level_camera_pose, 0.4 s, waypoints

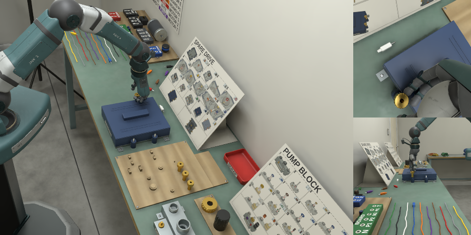R -46 1026 1266, -36 80 48, 49 60 -63, 28, tips 15 25 125, 24 72 126, 6 63 124. Base. Camera 1109, 8 67 74, 99 -12 0
R488757566464580548549560437028t500500500i500500500m500500500 B500500500

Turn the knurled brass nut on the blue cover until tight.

R486757570517580558478560423026i498492498m500505502 B500500501
